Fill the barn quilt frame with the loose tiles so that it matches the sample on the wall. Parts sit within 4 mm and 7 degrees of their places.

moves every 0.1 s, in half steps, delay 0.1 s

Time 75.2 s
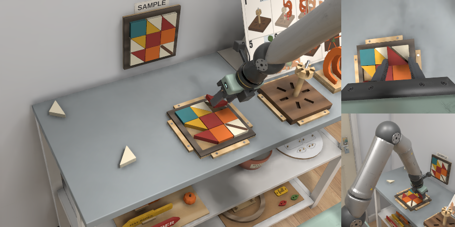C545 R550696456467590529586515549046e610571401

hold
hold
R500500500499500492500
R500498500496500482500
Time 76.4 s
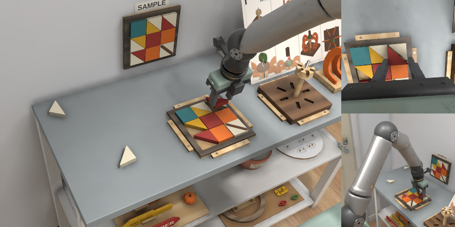C545 R550695457496598521587493549046e599574399

R502510498
R500510500
R496508502
R494504505
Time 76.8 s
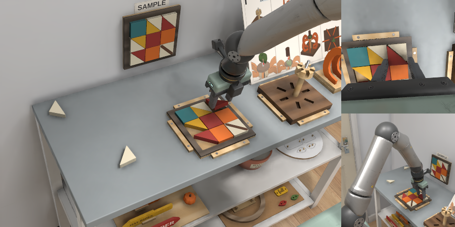C545 R550697457497598521587492549046e598575400

R498504502503500506500
R500506500507500511500
R502508498509500513500
R502508498509500513500
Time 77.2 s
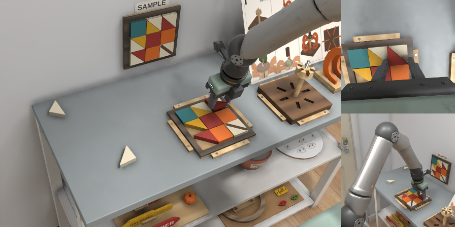C545 R549699457490596526587496549046e598575399

R504508500507500513500
R502508498507498511500
R502508500
R500506500502500502500
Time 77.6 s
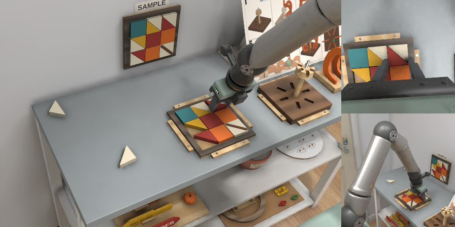C545 R550700457483594530587500549046e598574398

R500504500
R500500498500500500510
R500500500500500500506
hold
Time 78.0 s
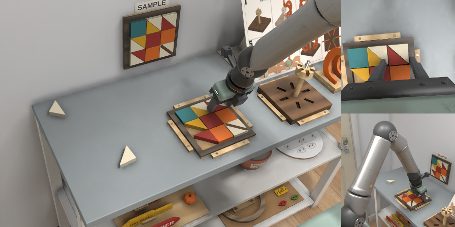C545 R550701457483594531587500549056e597574398

hold
hold
hold
R500486500
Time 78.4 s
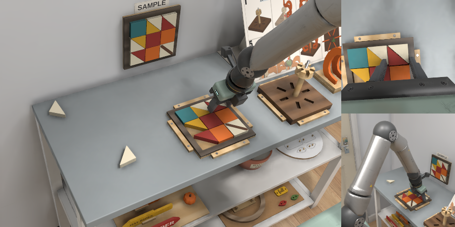C545 R550701457483594531587500549052e597574398

R500474500
R496466496
R487468489500496500527
R467478477500488500500
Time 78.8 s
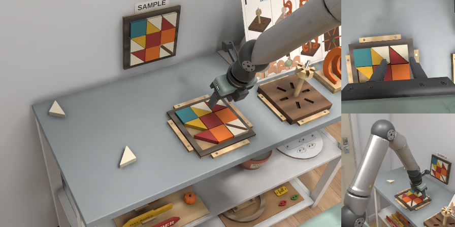C545 R549695456483594531587500549052e600572396

R450490465498480498500
R433498455500474498500
R424500448500470500500
R419500442500470500500
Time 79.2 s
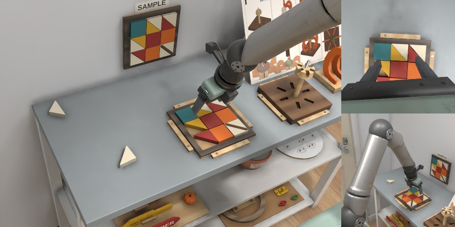C545 R535693446478594526576500565079e598572394

R422500444500470500500
R420500444500470500500
R422500446498470500500
R420500444498468500500
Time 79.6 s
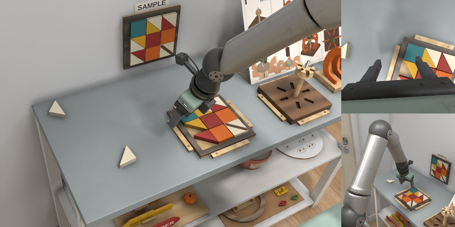C545 R520693435474594521561499579079e594574394

R420500444500470500500
R420502444500470500500
R420504444498470500500
R422508448498470500500
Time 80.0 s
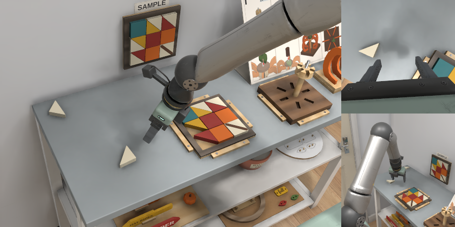C545 R502693423470594514541500591079e587578395

R426514448500470500500
R437518457500476500500
R452518467500482500500e469530513
R470514479500488502500
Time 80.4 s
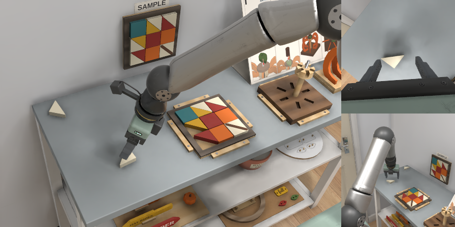C545 R486697411468595507521500598079e576587398

R487510491
R496504496
hold
R500500500
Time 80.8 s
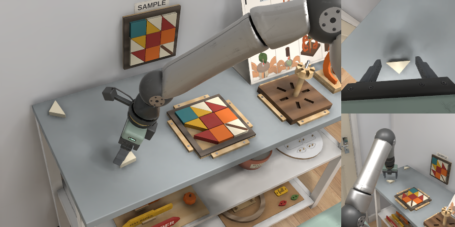C545 R484698410467594506518500598079e575588399

hold
R500502500
R498514498500498500500
R496526498
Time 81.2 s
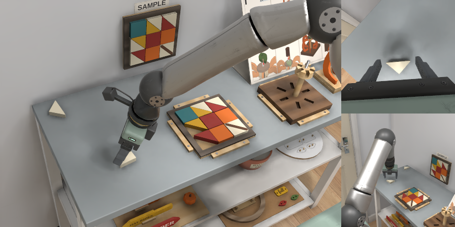C545 R484700410467594506518500598079e574589399

R496526500
R498518500500500498500
hold
R500502500
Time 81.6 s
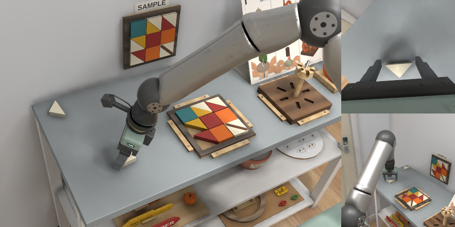C545 R484704410468595506517500598079e572591399

hold
hold
R500500500500500500483
hold
